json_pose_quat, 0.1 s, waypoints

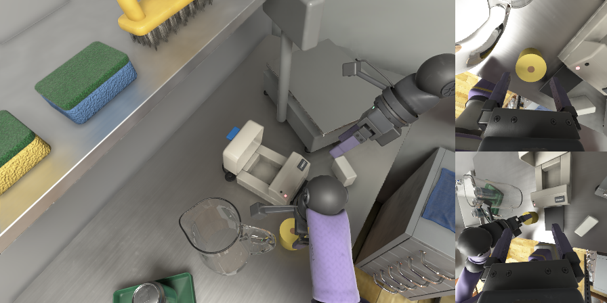R 317 -274 235, 55 37 -75, -13 -85 -51, 68. L 347 -137 91, 14 4 -99, 28 -96 0, 68. Camera 346 55 678, 32 -45 -84, -90 -42 -12
{"right": {"position": [0.317, -0.274, 0.235], "rotation": [0.237, -0.926, 0.135, -0.260], "gripper": 0.068}, "left": {"position": [0.347, -0.137, 0.091], "rotation": [0.009, -0.988, -0.140, -0.070], "gripper": 0.068}}

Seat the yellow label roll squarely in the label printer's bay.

{"right": {"position": [0.318, -0.274, 0.235], "rotation": [0.231, -0.929, 0.134, -0.258]}, "left": {"position": [0.346, -0.136, 0.069], "rotation": [0.009, -0.987, -0.141, -0.071]}}
